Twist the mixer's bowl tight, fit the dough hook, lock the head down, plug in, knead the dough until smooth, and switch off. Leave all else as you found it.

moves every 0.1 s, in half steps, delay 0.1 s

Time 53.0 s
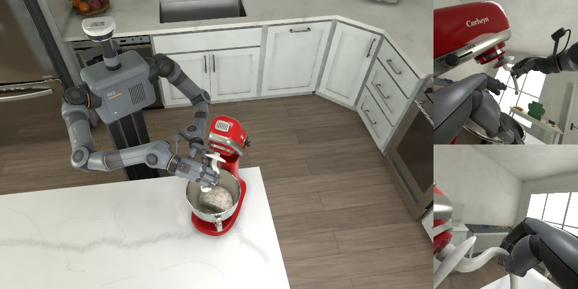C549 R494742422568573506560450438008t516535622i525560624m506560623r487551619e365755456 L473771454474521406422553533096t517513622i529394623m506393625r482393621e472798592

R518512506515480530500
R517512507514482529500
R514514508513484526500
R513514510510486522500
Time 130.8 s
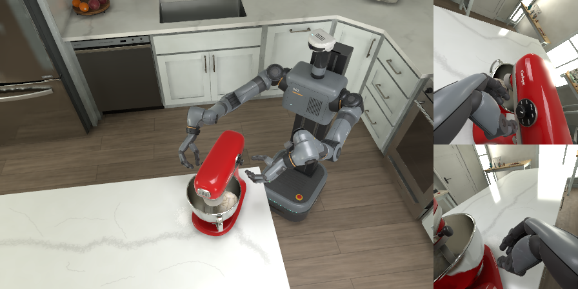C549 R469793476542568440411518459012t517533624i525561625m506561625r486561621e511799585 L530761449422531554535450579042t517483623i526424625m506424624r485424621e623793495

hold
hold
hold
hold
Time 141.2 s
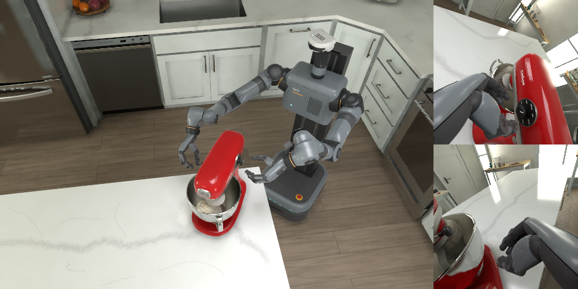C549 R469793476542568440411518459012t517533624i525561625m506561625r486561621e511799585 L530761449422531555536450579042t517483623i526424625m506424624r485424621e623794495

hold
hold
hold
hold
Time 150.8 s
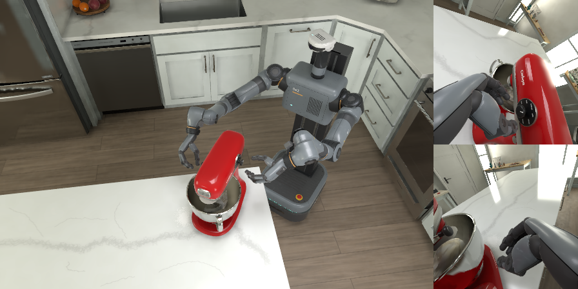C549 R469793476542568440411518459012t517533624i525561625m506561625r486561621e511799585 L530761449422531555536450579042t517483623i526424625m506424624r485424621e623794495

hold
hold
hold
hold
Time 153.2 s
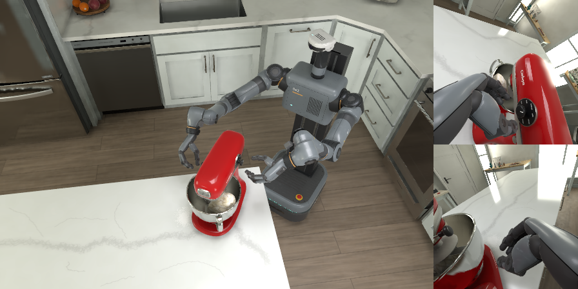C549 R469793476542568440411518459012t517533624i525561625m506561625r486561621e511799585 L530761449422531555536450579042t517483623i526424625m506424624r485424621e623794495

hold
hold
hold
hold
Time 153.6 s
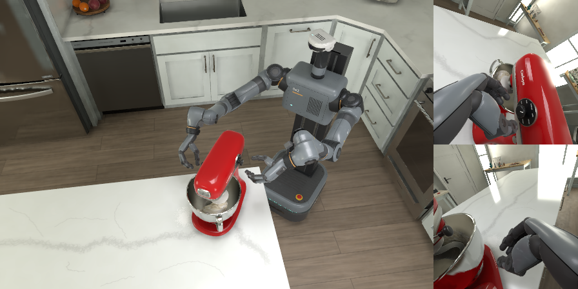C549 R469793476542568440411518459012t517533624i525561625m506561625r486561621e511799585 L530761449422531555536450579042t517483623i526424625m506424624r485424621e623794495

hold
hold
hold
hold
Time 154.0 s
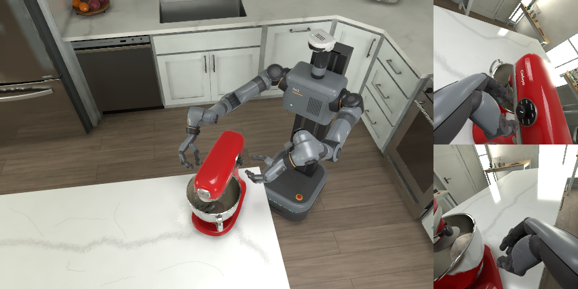C549 R469793476542568440411518459012t517533624i525561625m506561625r486561621e511799585 L530761449422531555536450579042t517483623i526424625m506424624r485424621e623794495

hold
hold
hold
hold
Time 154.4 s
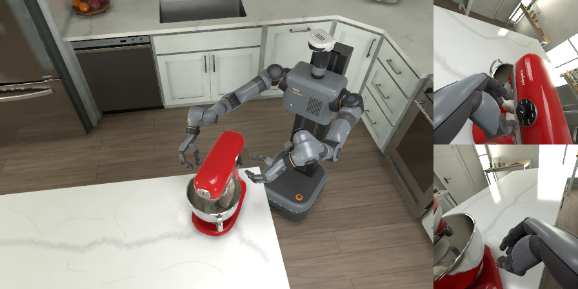C549 R469793476542568440411518459012t517533624i525561625m506561625r486561621e511799585 L530761449422531555536450579042t517483623i526424625m506424624r485424621e623794495

hold
hold
hold
hold
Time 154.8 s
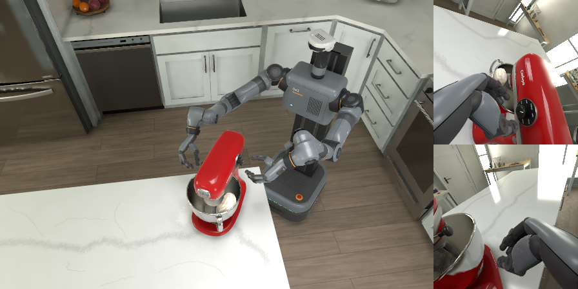C549 R469793476542568440411518459012t517533624i525561625m506561625r486561621e511799585 L530761449422531555536450579042t517483623i526424625m506424624r485424621e623794495

hold
hold
hold
hold
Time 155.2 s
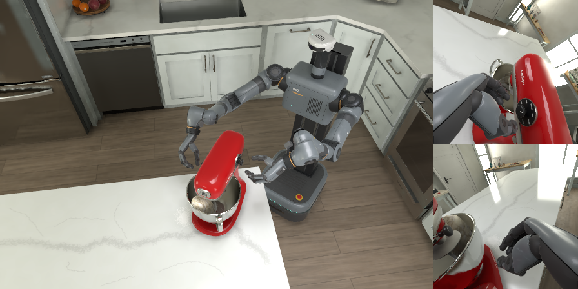C549 R469793476542568440411518459012t517533624i525561625m506561625r486561621e511799585 L530761449422531555536450579042t517483623i526424625m506424624r485424621e623794495

hold
hold
hold
hold
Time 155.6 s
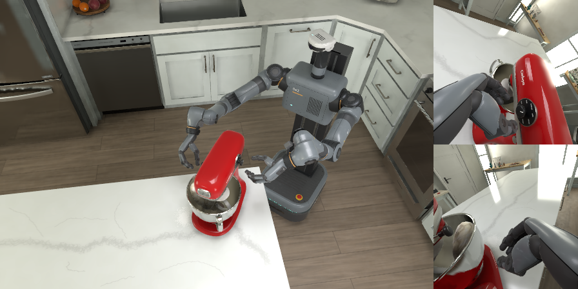C549 R469793476542568440411518459012t517533624i525561625m506561625r486561621e511799585 L530761449422531555536450579042t517483623i526424625m506424624r485424621e623794495

hold
hold
hold
hold
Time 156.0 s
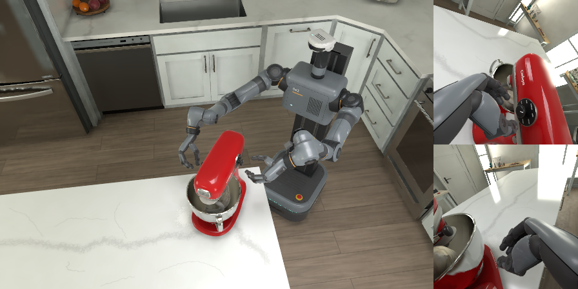C549 R469793476542568440411518459012t517533624i525561625m506561625r486561621e511799585 L530761449422531555536450579042t517483623i526424625m506424624r485424621e623794495

hold
hold
hold
hold
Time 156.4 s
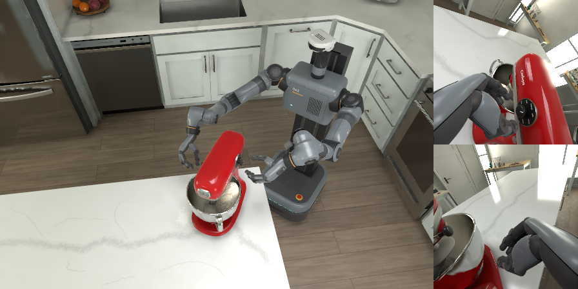C549 R469793476542568440411518459012t517533624i525561625m506561625r486561621e511799585 L530761449422531555536450579042t517483623i526424625m506424624r485424621e623794495

hold
hold
hold
hold
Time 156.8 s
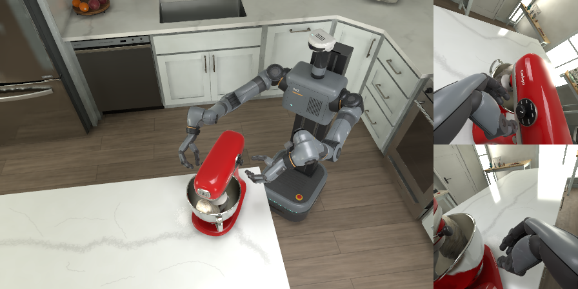C549 R469793476542568440411518459012t517533624i525561625m506561625r486561621e511799585 L530761449422531555536450579042t517483623i526424625m506424624r485424621e623794495

hold
hold
hold
hold
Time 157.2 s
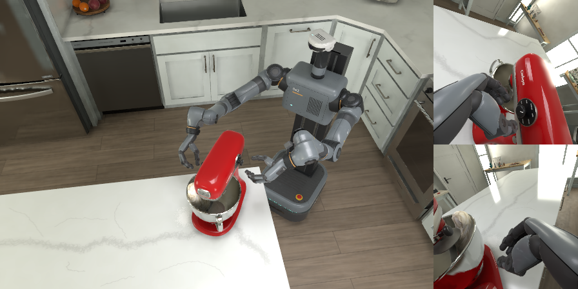C549 R469793476542568440411518459012t517533624i525561625m506561625r486561621e511799585 L530761449422531555536450579042t517483623i526424625m506424624r485424621e623794495

hold
hold
hold
hold
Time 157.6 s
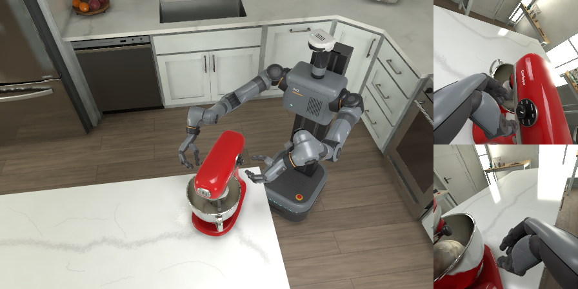C549 R469793476542568440411518459012t517533624i525561625m506561625r486561621e511799585 L530761449422531555536450579042t517483623i526424625m506424624r485424621e623794495

hold
hold
hold
hold
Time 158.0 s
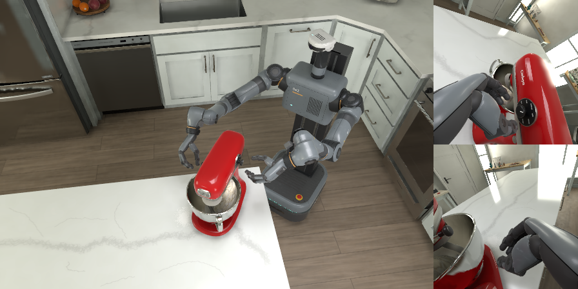C549 R469793476542568440411518459012t517533624i525561625m506561625r486561621e511799585 L530761449422531555536450579042t517483623i526424625m506424624r485424621e623794495

hold
hold
hold
hold
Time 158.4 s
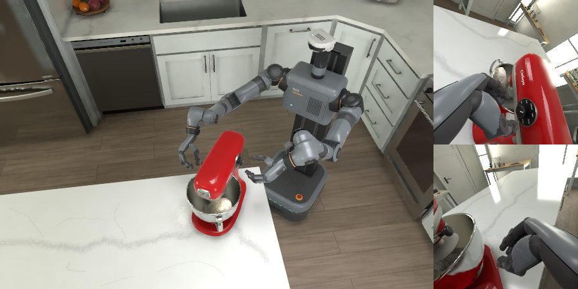C549 R469793476542568440411518459012t517533624i525561625m506561625r486561621e511799585 L530761449422531555536450579042t517483623i526424625m506424624r485424621e623794495

hold
hold
hold
hold
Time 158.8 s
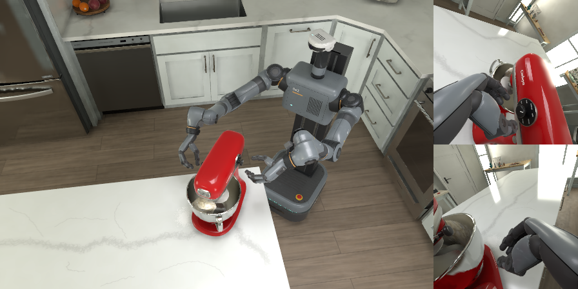C549 R469793476542568440411518459012t517533624i525561625m506561625r486561621e511799585 L530761449422531555536450579042t517483623i526424625m506424624r485424621e623794495

hold
hold
hold
hold
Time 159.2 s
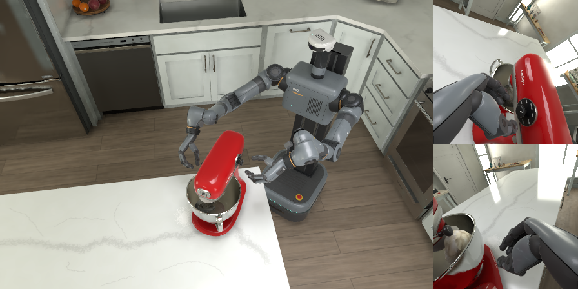C549 R469793476542568440411518459012t517533624i525561625m506561625r486561621e511799585 L530761449422531555536450579042t517483623i526424625m506424624r485424621e623794495

hold
hold
hold
hold
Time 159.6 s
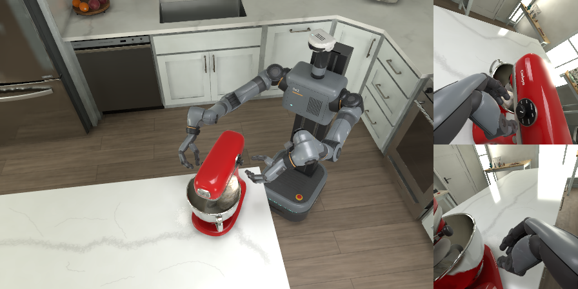C549 R469793476542568440411518459012t517533624i525561625m506561625r486561621e511799585 L530761449422531555536450579042t517483623i526424625m506424624r485424621e623794495

hold
hold
hold
hold
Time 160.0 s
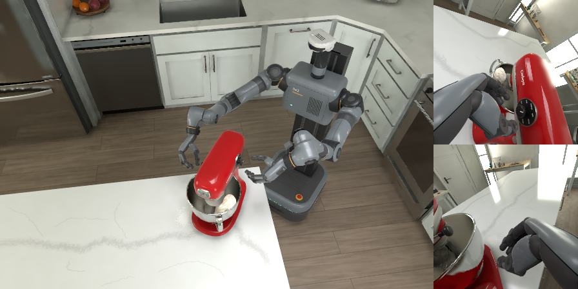C549 R469793476542568440411518459012t517533624i525561625m506561625r486561621e511799585 L530761449422531555536450579042t517483623i526424625m506424624r485424621e623794495

hold
hold
hold
hold
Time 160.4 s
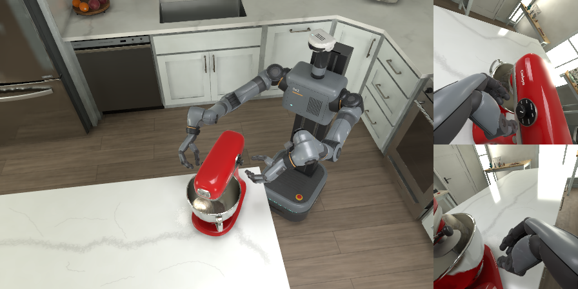C549 R469793476542568440411518459012t517533624i525561625m506561625r486561621e511799585 L530761449422531555536450579042t517483623i526424625m506424624r485424621e623794495

hold
hold
hold
hold
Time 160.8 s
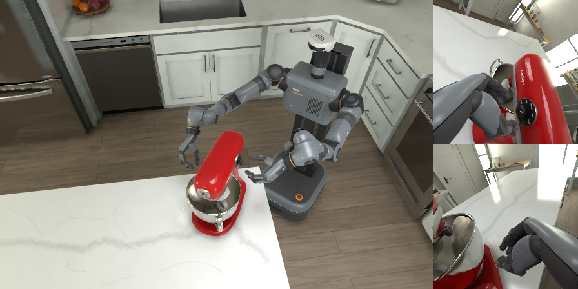C549 R469793476542568440411518459012t517533624i525561625m506561625r486561621e511799585 L530761449422531555536450579042t517483623i526424625m506424624r485424621e623794495

hold
hold
hold
hold
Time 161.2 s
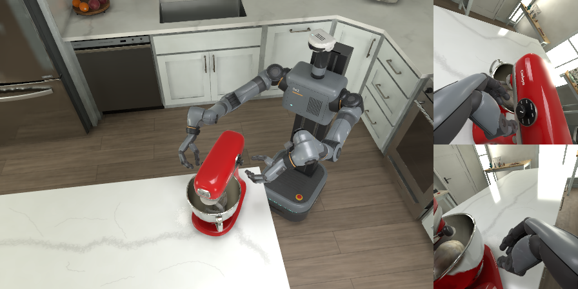C549 R469793476542568440411518459012t517533624i525561625m506561625r486561621e511799585 L530761449422531555536450579042t517483623i526424625m506424624r485424621e623794495

hold
hold
hold
hold
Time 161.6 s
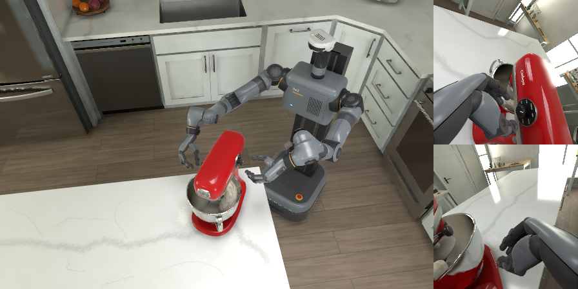C549 R469793476542568440411518459012t517533624i525561625m506561625r486561621e511799585 L530761449422531555536450579042t517483623i526424625m506424624r485424621e623794495

hold
hold
hold
hold
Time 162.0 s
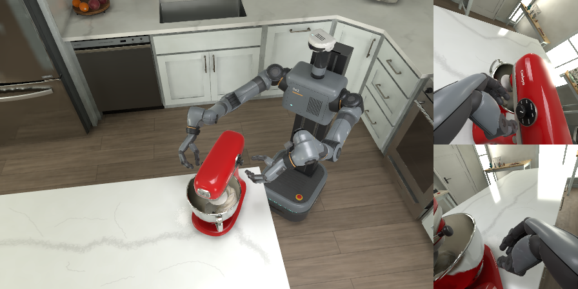C549 R469793476542568440411518459012t517533624i525561625m506561625r486561621e511799585 L530761449422531555536450579042t517483623i526424625m506424624r485424621e623794495

hold
hold
hold
hold
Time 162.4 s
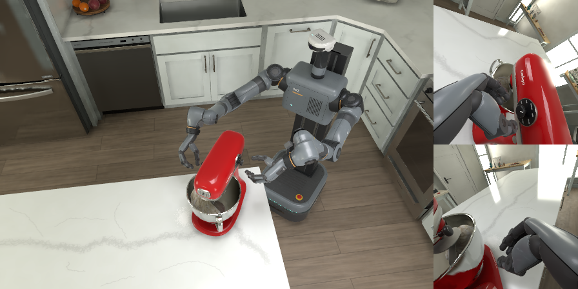C549 R469793476542568440411518459012t517533624i525561625m506561625r486561621e511799585 L530761449422531555536450579042t517483623i526424625m506424624r485424621e623794495

hold
hold
hold
hold
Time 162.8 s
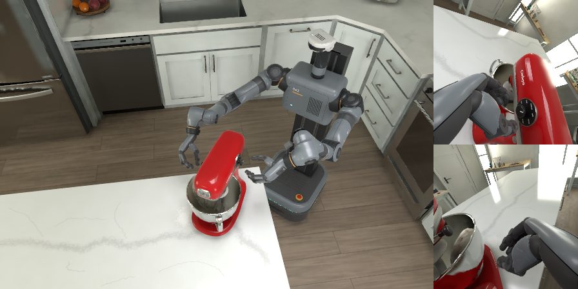C549 R469793476542568440411518459012t517533624i525561625m506561625r486561621e511799585 L530761449422531555536450579042t517483623i526424625m506424624r485424621e623794495

hold
hold
hold
hold
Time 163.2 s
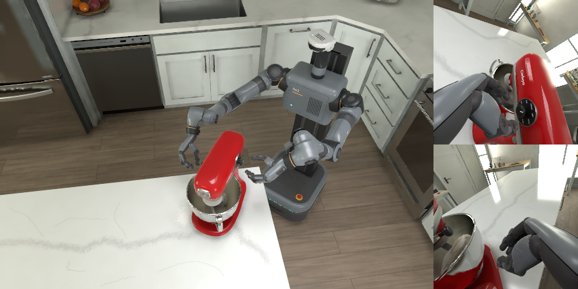C549 R469793476542568440411518459012t517533624i525561625m506561625r486561621e511799585 L530761449422531555536450579042t517483623i526424625m506424624r485424621e623794495

hold
hold
hold
hold
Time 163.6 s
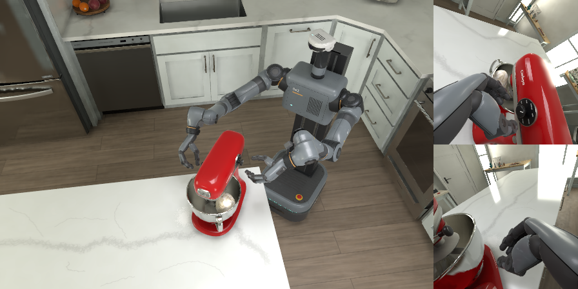C549 R469793476542568440411518459012t517533624i525561625m506561625r486561621e511799585 L530761449422531555536450579042t517483623i526424625m506424624r485424621e623794495

hold
hold
hold
hold
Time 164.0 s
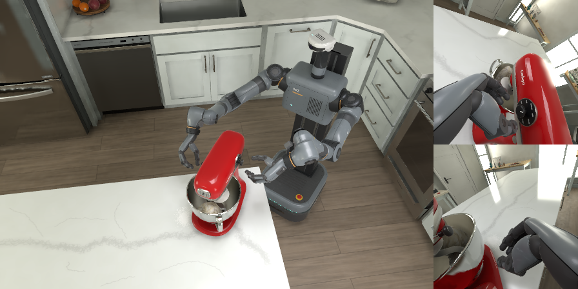C549 R469793476542568440411518459012t517533624i525561625m506561625r486561621e511799585 L530761449422531555536450579042t517483623i526424625m506424624r485424621e623794495

hold
hold
hold
hold
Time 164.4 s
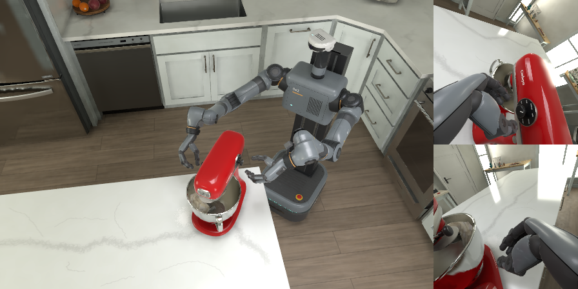C549 R469793476542568440411518459012t517533624i525561625m506561625r486561621e511799585 L530761449422531555536450579042t517483623i526424625m506424624r485424621e623794495

hold
hold
hold
hold
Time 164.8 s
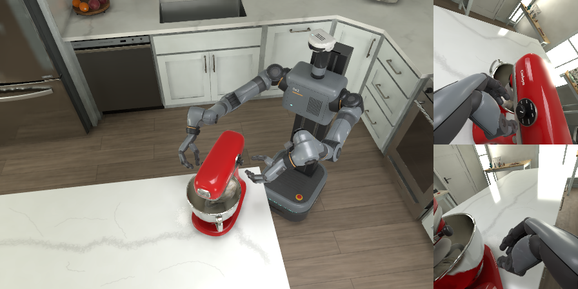C549 R469793476542568440411518459012t517533624i525561625m506561625r486561621e511799585 L530761449422531555536450579042t517483623i526424625m506424624r485424621e623794495

hold
hold
hold
hold
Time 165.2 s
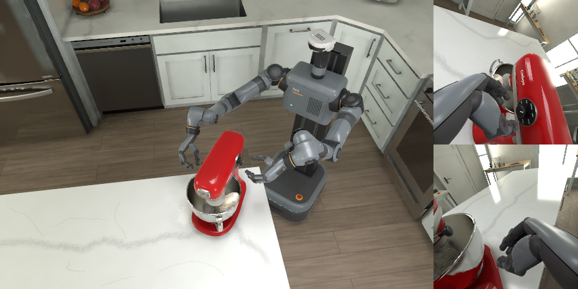C549 R469793476542568440411518459012t517533624i525561625m506561625r486561621e511799585 L530761449422531555536450579042t517483623i526424625m506424624r485424621e623794495

hold
hold
hold
hold
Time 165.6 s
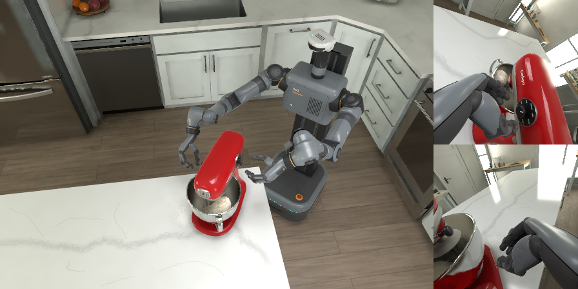C549 R469793476542568440411518459012t517533624i525561625m506561625r486561621e511799585 L530761449422531555536450579042t517483623i526424625m506424624r485424621e623794495

hold
hold
hold
hold
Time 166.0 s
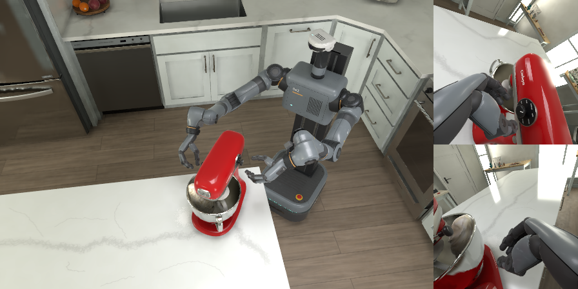C549 R469793476542568440411518459012t517533624i525561625m506561625r486561621e511799585 L530761449422531555536450579042t517483623i526424625m506424624r485424621e623794495

hold
hold
hold
hold
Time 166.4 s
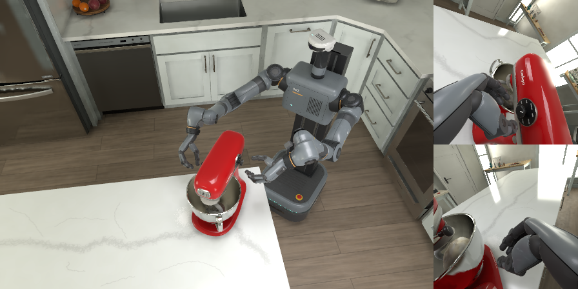C549 R469793476542568440411518459012t517533624i525561625m506561625r486561621e511799585 L530761449422531555536450579042t517483623i526424625m506424624r485424621e623794495

hold
hold
hold
hold
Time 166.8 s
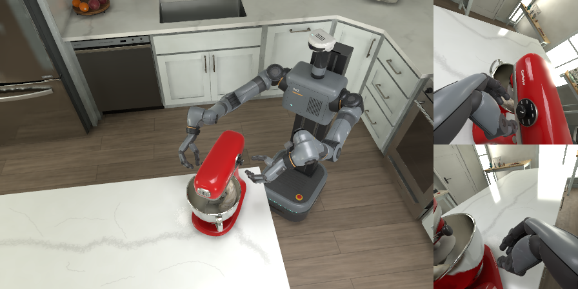C549 R469793476542568440411518459012t517533624i525561625m506561625r486561621e511799585 L530761449422531555536450579042t517483623i526424625m506424624r485424621e623794495

hold
hold
hold
hold
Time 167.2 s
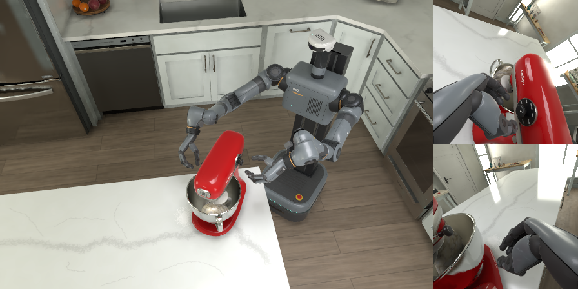C549 R469793476542568440411518459012t517533624i525561625m506561625r486561621e511799585 L530761449422531555536450579042t517483623i526424625m506424624r485424621e623794495

hold
hold
hold
hold
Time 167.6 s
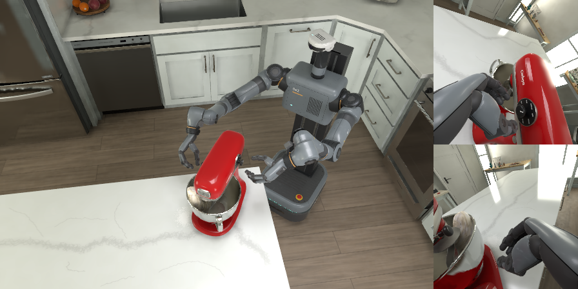C549 R469793476542568440411518459012t517533624i525561625m506561625r486561621e511799585 L530761449422531555536450579042t517483623i526424625m506424624r485424621e623794495

hold
hold
hold
hold
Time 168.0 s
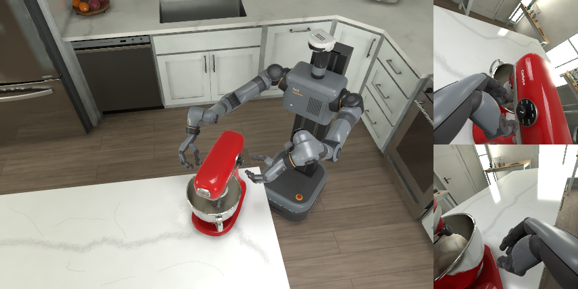C549 R469793476542568440411518459012t517533624i525561625m506561625r486561621e511799585 L530761449422531555536450579042t517483623i526424625m506424624r485424621e623794495

hold
hold
hold
hold
